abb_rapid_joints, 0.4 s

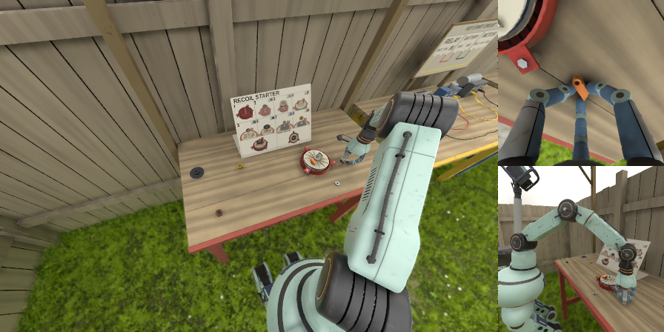R joints 48 52 73 9 49 28, 389 -465 817, 2 -1 -100, 15 -99 1, 20, tips 0 -17 147, 16 9 148, -16 9 147. Torso joints 253. Base. Camera 43 187 1492, 56 -19 -81, -32 -95 0
MoveAbsJ [48.1,51.6,73.3,9.4,48.7,27.7], vmax, fine, tool0;
g_MoveTo 19.9;
Set_thumb [0.0,-17.3,147.1];
Set_index [15.9,9.1,147.9];
Set_middle [-15.9,8.9,147.4];
Set_torso [253.4];
Set_base [0.0,0.0,0.0];

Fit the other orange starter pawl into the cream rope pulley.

MoveAbsJ [48.1,50.6,73.0,8.9,50.3,27.6], vmax, fine, tool0;
g_MoveTo 1.9;
Set_thumb [0.0,-13.2,144.3];
Set_index [8.0,5.2,143.0];
Set_middle [-9.3,5.4,143.7];
